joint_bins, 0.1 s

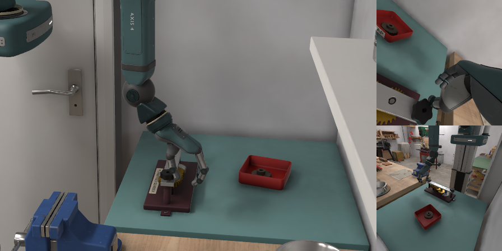R joints 14 66 113 -36 -2, 530 -102 100, 0 -2 -100, 98 -22 0, 32, tips 17 29 122, 22 76 126, 4 76 125. Torso joints 936. Camera 639 -1454 775, -7 93 -37, 100 9 3

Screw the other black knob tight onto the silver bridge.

128 127 130 128 115 110 128 126 128 128 128 128 128 128 128 128
